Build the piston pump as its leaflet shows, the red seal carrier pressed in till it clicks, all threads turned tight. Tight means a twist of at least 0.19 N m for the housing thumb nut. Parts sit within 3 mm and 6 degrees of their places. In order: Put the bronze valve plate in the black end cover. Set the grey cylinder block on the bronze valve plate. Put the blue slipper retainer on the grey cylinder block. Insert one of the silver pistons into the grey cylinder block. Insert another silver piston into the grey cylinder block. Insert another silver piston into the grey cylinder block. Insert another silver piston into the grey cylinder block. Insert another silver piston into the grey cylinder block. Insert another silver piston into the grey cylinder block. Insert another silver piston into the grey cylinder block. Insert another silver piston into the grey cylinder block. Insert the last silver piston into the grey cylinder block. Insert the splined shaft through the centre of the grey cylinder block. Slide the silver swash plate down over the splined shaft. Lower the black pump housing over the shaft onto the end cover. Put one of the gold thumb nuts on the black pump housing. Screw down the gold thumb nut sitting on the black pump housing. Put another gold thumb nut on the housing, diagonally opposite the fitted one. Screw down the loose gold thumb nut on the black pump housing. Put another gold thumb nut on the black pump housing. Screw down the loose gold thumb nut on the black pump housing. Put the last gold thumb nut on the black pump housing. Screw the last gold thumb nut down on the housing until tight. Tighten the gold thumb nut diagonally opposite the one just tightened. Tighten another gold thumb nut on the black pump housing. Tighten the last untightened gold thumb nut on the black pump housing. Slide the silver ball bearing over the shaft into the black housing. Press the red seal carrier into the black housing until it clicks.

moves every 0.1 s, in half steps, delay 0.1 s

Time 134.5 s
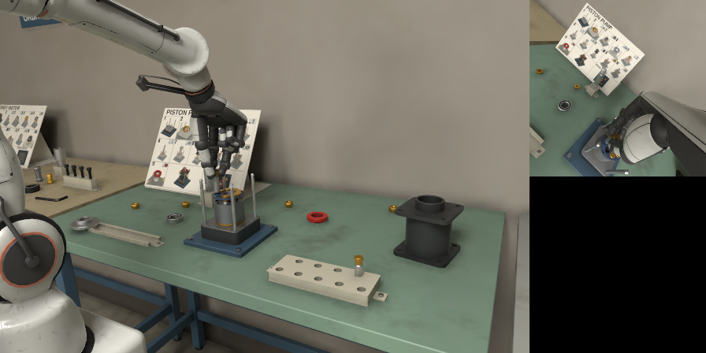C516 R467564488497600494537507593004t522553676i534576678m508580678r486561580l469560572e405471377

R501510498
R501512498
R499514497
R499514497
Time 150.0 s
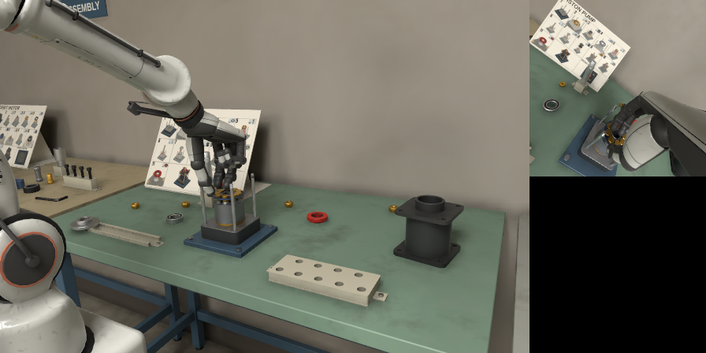C516 R468569483504600506552493585026t521543676i534590678m509591678r486558589l469556582e399473368

R491456543500494500500r500500503l500500502
R484458570499488502500r500500503
R480466586496486502500l501499501
R478470596497484501500r500499502l501499501
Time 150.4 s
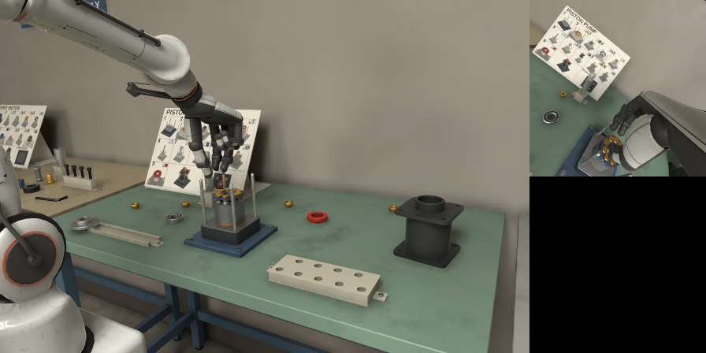C516 R466560495503600505547494588026t521543676i534590678m509591678r486558593l469556584e404471376

R478474601499482502500
R476478600499482502500
R476480600501484503500
R475482601501484503500
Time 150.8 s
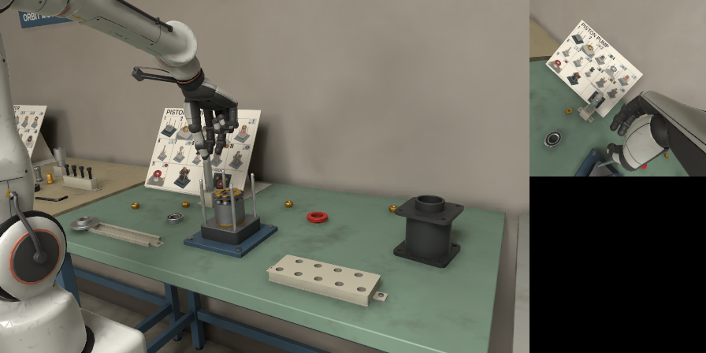C516 R461555517502600501535498594026t521543676i534590678m509591678r486557594l470555585e412472393

R477484598501484503500
R477488598501482503500
R480496588502486501500
R484506574502492501500
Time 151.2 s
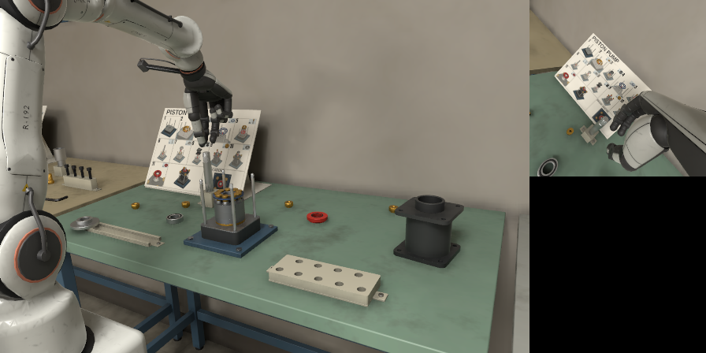C516 R456552539500600499523501597026t521543676i534590678m509591678r486557594l470555585e418477412

R487516553502496501500
R492526530504498500500
R497524512
hold
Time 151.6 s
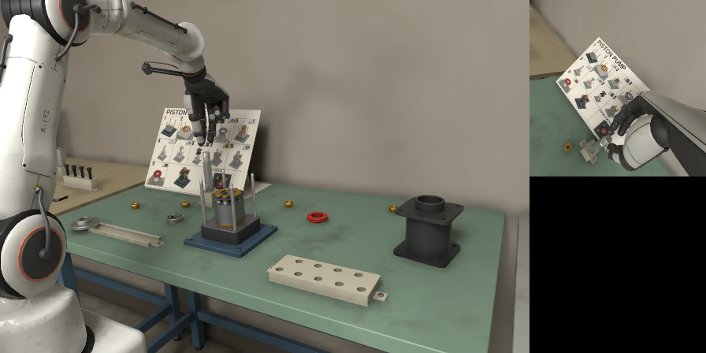C516 R453557550500600499520501598026t521543676i534590678m509591678r486557594l470555585e420480419

R502500497
hold
hold
hold
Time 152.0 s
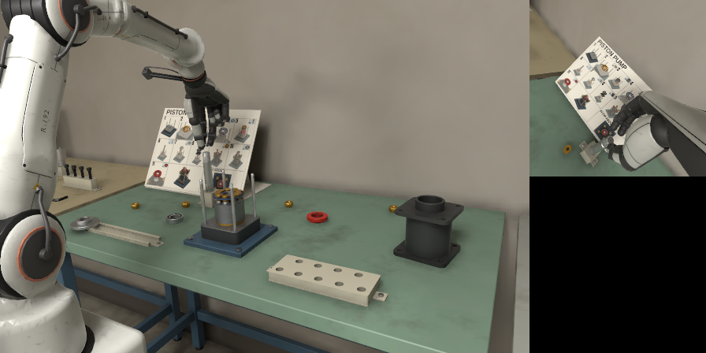C516 R453558550500600500520500598026t521543676i534590678m509591678r486557594l470555585e419480419

hold
hold
hold
R500496496
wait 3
R501514498t500496500i500504500m500504500
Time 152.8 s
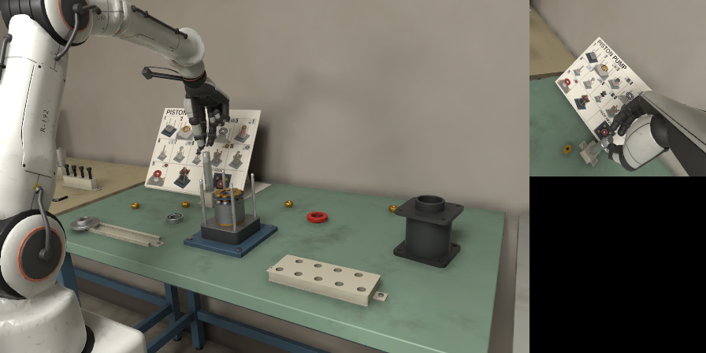C516 R453557550500600500520500598026t521543676i534590678m509591678r486557594l470555585e419480418

R501530498t500495500i500505500
R501534498m500504500
R500526496500498500500
R500522496
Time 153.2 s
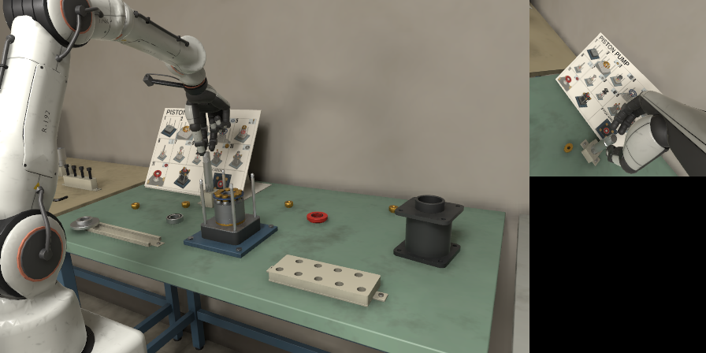C516 R453563550500600500520500598035t521538676i534595678m509595678r486557594l470555585e420481420

R501518498500500500500
hold
hold
hold
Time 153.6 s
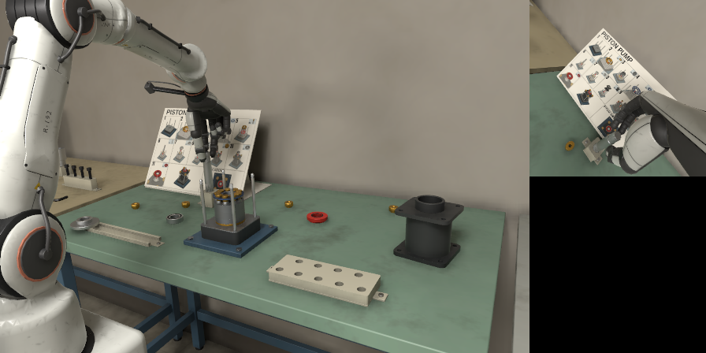C516 R453567550500600500519500598035t521538676i534595678m509595678r486557594l470555585e420481420

Rt501504500i500496500m500495500
hold
Ri500496500m500495500
Rt500502501i500496500m500495500
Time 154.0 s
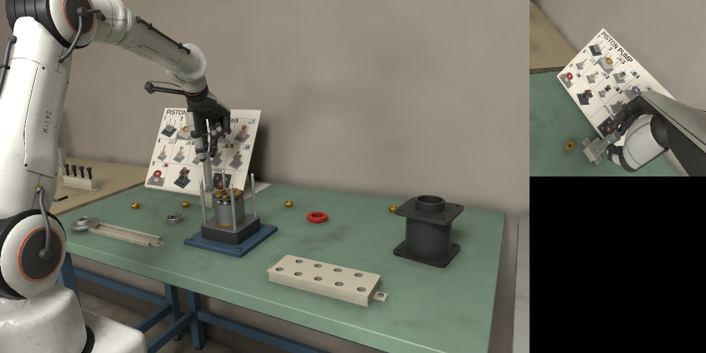C516 R453567550500600500519500598027t521542676i534591678m509591678r486557594l470555585e420481420

Rt500502501i500496500m500495500
Rt500503500i500496500m500495500
Rt500505500i500496500m500495500
Rt500505500i500496500m500495500
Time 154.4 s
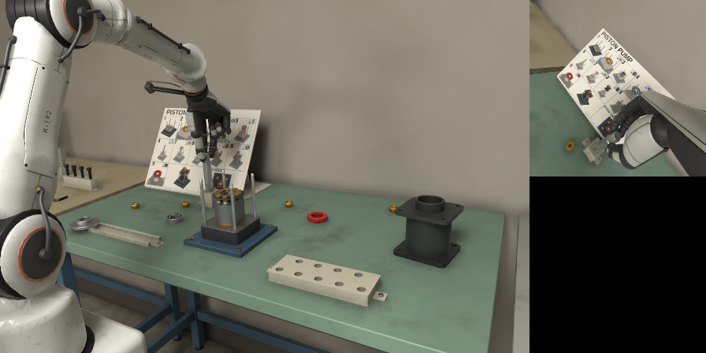C516 R453567550500600500519500598019t522545677i534586678m509585678r486557594l470555585e420481420

Rt500504500i500496500m500499500
Rt499500500i500496500
Ri500495500m500501499
Rt500506498i499498499m500496498
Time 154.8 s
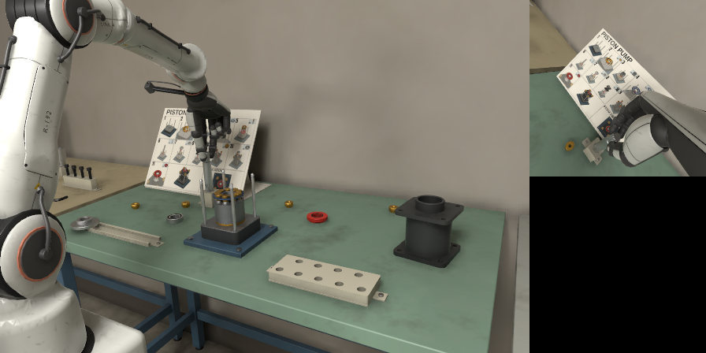C516 R453567550500600500519500598015t521547677i534582678m509584678r486557594l470555585e420481420

Rt502518495i498494498m500491497r500501497l500501497
Rt503524492i498492496m499488495r500500496l501501496
R499492497i498491497m499489496r500500496
R499480497t502521493r500500496l501501496
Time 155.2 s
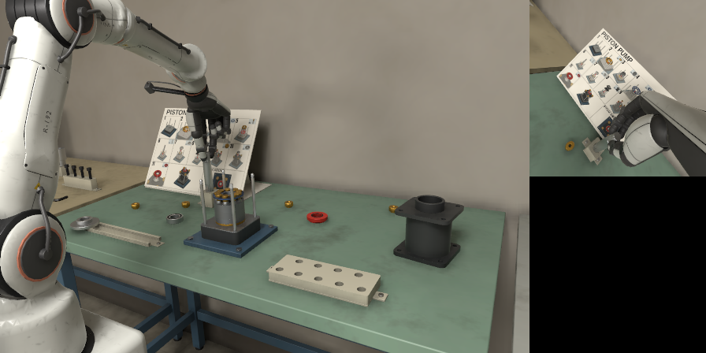C516 R453567550500600500519500598011t522550676i534581677m509583678r486557590l470556581e420481420

R501462498t502522493i498490497m500488495r500500496
R501446498t502525491i498488496m500486494r500501496l501501497
R500430496t503528490i497487495m499485493r500501496l500501497
R500418496t503529489m499484493r500501496l500501497
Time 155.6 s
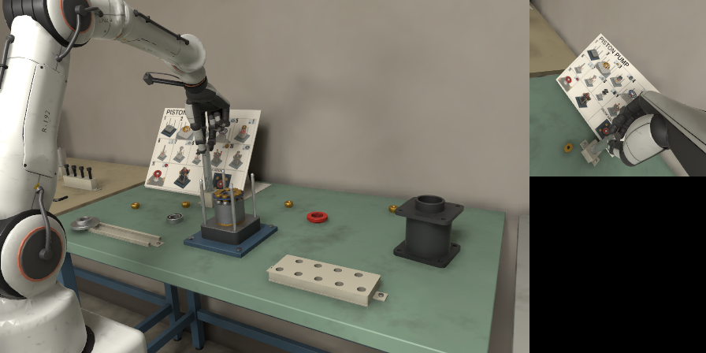C516 R453557550500600500519500598010t522550676i534581678m509583678r486558585l470558577e420480418

R504408489r500501496l500501497
R508410479i498487495r499501496l500501497
R512414463
R519420448t502529489r499502498l500501498
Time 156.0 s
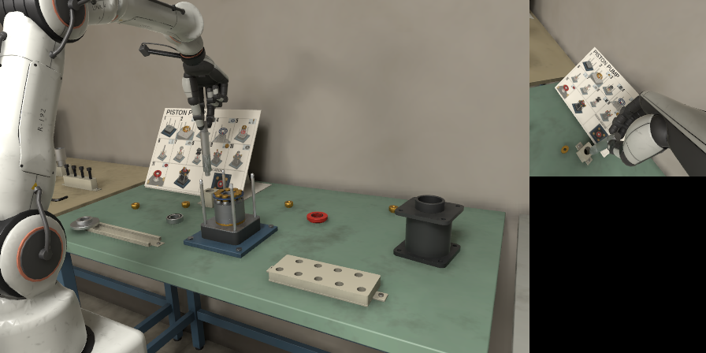C516 R455539545501600500519500598010t522550676i534581678m509583678r486558581l469559573e419478414

R522434434
R525446422
R526460416497500501500
R530470413t502528489m499484492r500502499
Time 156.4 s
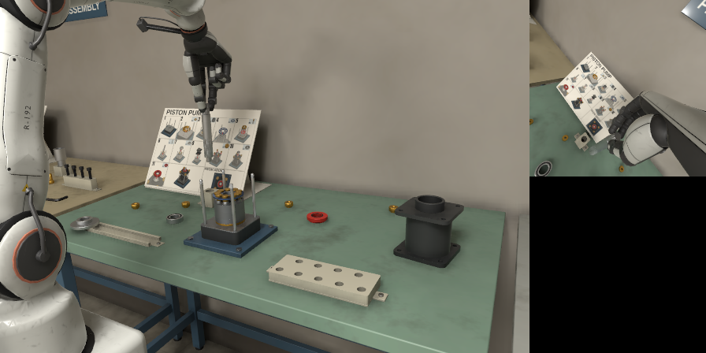C516 R460527530501600501520499598010t522551676i534581678m509583678r485560580l469560572e416474402

R531480412
R530484411
R532488407
R531494409
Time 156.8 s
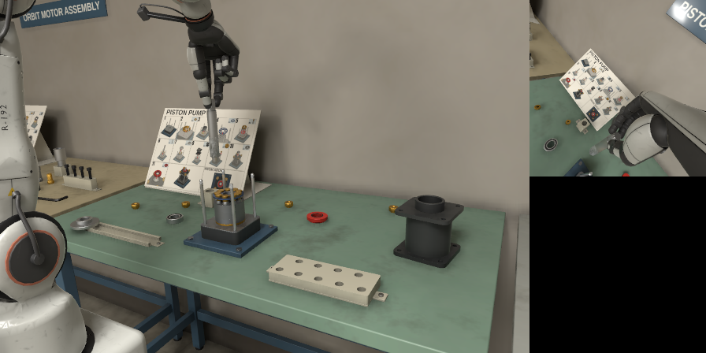C516 R466525511500600501520499598010t522551676i534581678m509583678r486561579l469560572e412472389

R531502409
R530512411
R524522424
R520532442
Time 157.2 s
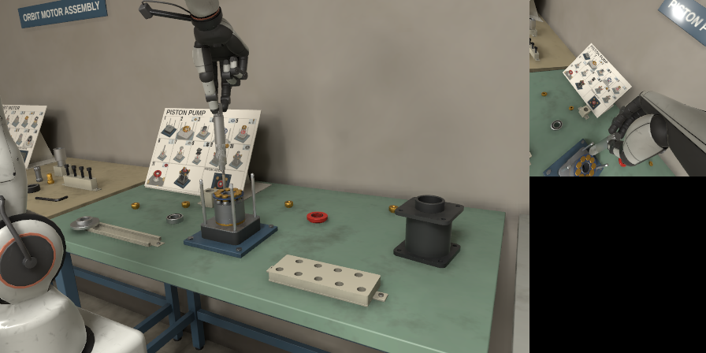C516 R472527492500600501519499598010t522551676i534581678m509583678r486561579l469560572e405471379

R512538463
R506536482
R501524494
R499510497
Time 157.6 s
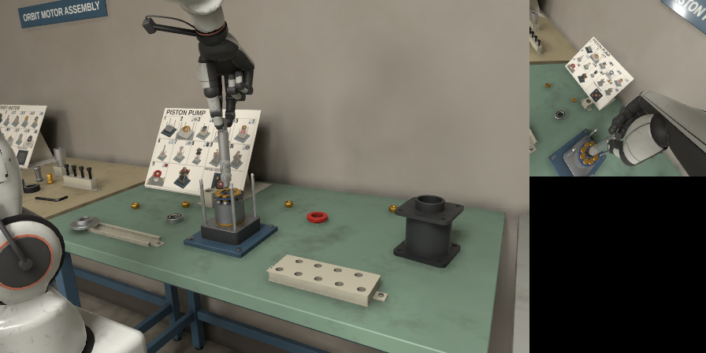C516 R474535488500600500519500598010t522551676i534581678m509583678r486561579l469560572e404471377

R499500497
hold
hold
R501498498504500498500
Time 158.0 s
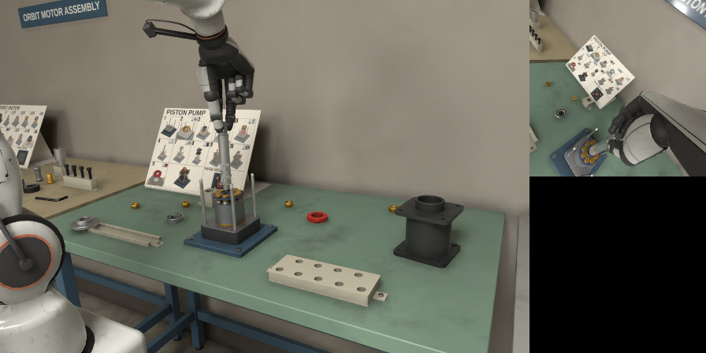C516 R474536487500600499519501598010t522551676i534581678m509583678r486561579l469560572e404471377

R501500498505500496500
R499504497505500496500
R499506497
R499508497
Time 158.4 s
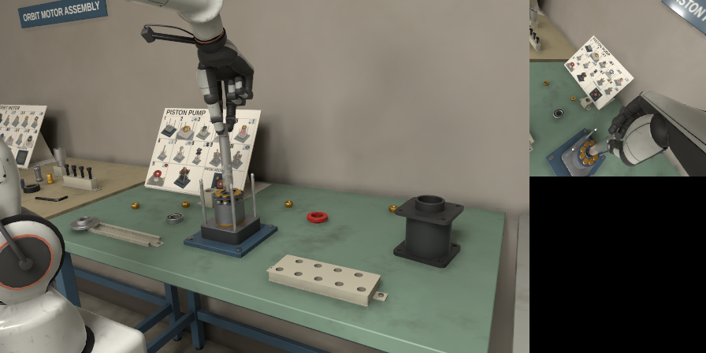C516 R474537488503600502519497598010t522551676i534581678m509583678r486561579l469560572e402472376

R499510497
R501512498
R501510498
R501510498
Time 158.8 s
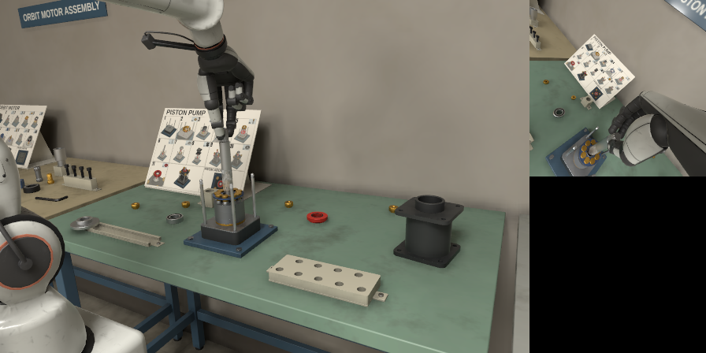C516 R474541488503600502519497598010t522551676i534581678m509583678r486561579l469560572e402472376

R498510499
R498508499
R499506497
R501504498
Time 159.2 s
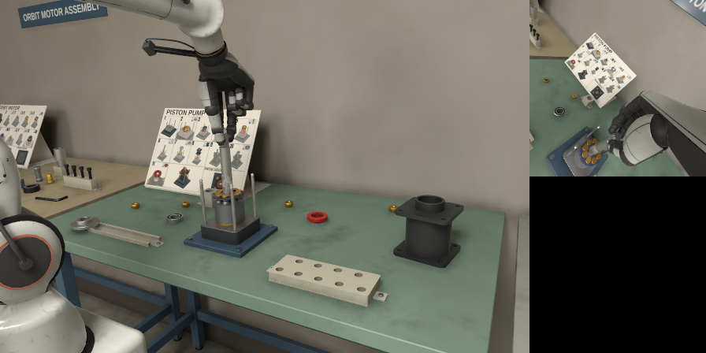C516 R474543488502600502519497598010t522551676i534581678m509583678r486561579l469560572e403472376

R501504498
hold
hold
hold
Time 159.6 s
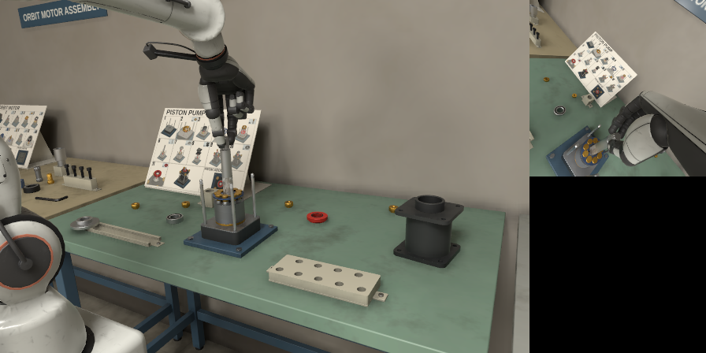C516 R474545488502600502519497598010t522551676i534581678m509583678r486561579l469560572e403472376

R498506499t501527490m499483492
R499518497
R499526497
R501526498
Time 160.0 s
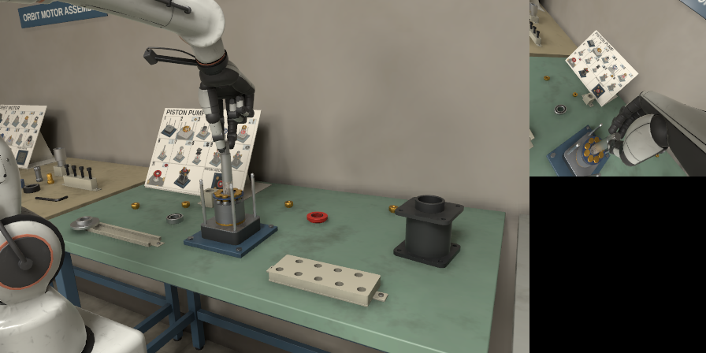C516 R474549487502600502519497598010t522551676i534581678m509583678r486561579l469560572e403471376

R500524500
R500518500
R499514497
R499514497
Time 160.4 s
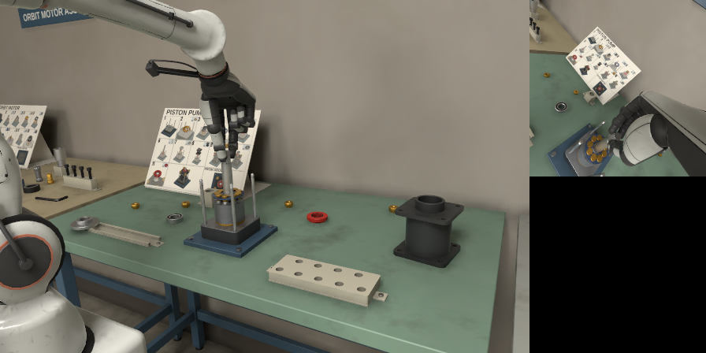C516 R474554488502600502519497598010t522551676i534581678m509583678r486561579l469560572e404471377

R501512498
R501510498
R499508497
R499506497
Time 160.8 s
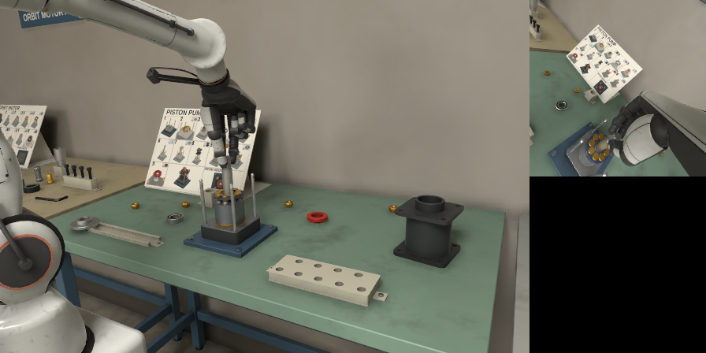C516 R474556488503600502519497598010t522551676i534580677m509583678r486561579l469560572e404471378

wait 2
R498510499t500514496i498494498m499491496
Rt501500500i500499500m500499500
Rt500499500i500501500m500501500
Rt500499500i500502500m501502500
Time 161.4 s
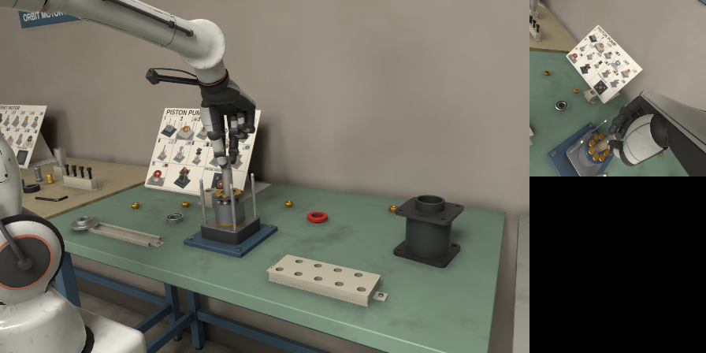C516 R474557488503600503519497598012t522549677i534581678m508584678r486561579l469560572e404471378

R501506498t500499500i500503500m500502500
Rt500498500i500503500m500502500
Rt499491500i500510500m500509500r500498505l501498504
Rt499486500i500515500m500513499l500498504
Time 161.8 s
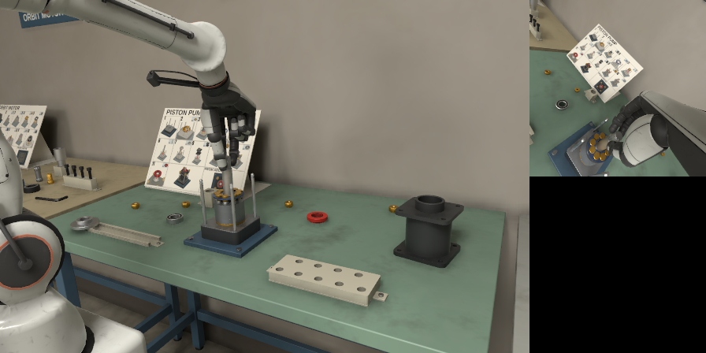C516 R474558488503600502519497598018t522547677i534585678m509587679r486561579l469560572e404471378

Rt500483500i500518500m500516499r500497510l501497508
Rt500483500i500517501m500516500r500499506l500499505
Rt500483500i499517500m500516500r500500505l500500504
Rt500482500i499517500m500517500r500500503l500500502
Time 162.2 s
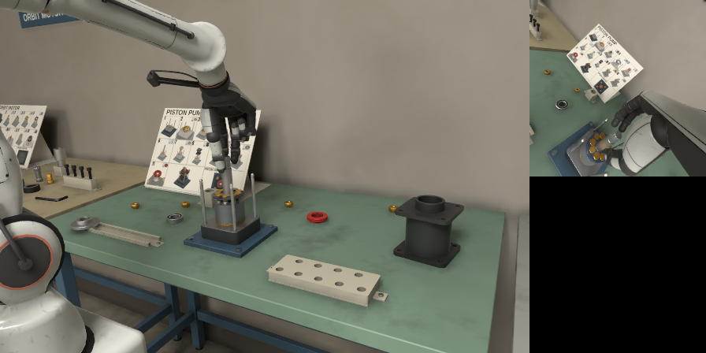C516 R474558488503600502519497598058t521527677i534606678m509607678r486558589l469557580e404471378

Rt500487500i500513500m500513500r500500503l501500502
Rl501500502
Rr500499502l501500502
Rt500499500
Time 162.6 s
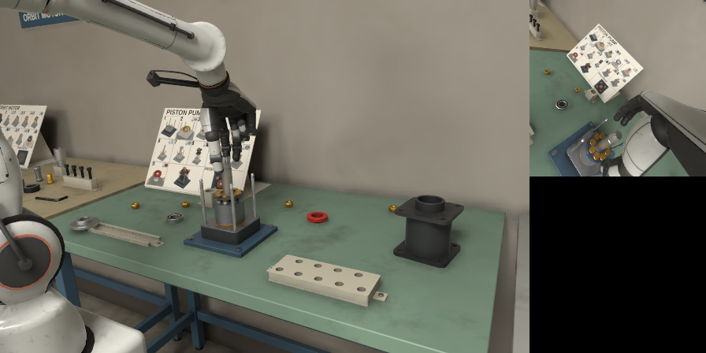C516 R474558488503600502519497598089t521511677i534622678m509622678r486558592l469557583e404471378

Rl500499501
Rr500500501l500499501
R499492497
R499476497
R493466500500502500500
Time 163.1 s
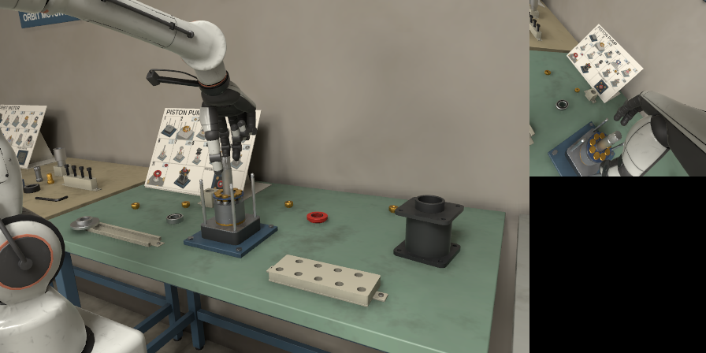C516 R474555487503600502519497598090t521511677i534622678m509622678r486557594l469555584e404471377

R479468504l501500500
R459478511500502500500
R437490516500504500500
R419506519499508502500
